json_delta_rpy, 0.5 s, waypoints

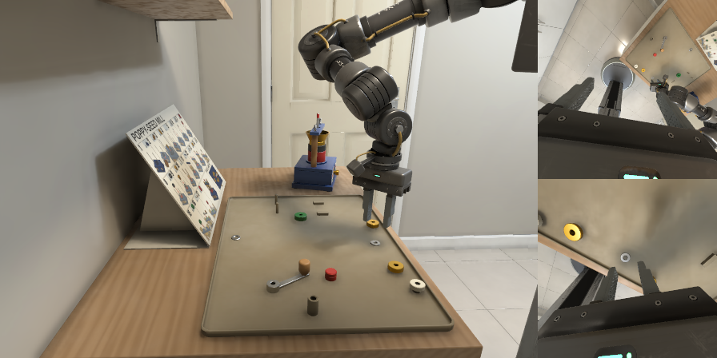R 312 -296 927, 0 0 -100, 29 -96 0, 36. L 455 -49 1431, 0 0 -100, 0 -100 0, 110. Base. Camera 876 193 1275, -48 -81 -34, -86 51 -1

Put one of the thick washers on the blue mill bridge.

{"right": {"position": {"x": 0.9, "y": 6.9, "z": -4.7}, "rotation": {"roll": -0.2, "pitch": 0.4, "yaw": -0.9}}, "left": {"position": {"x": -0.6, "y": -0.5, "z": 0.0}}, "base": {"forward": -0.2, "left": 0.0, "turn_left": 0.0}}
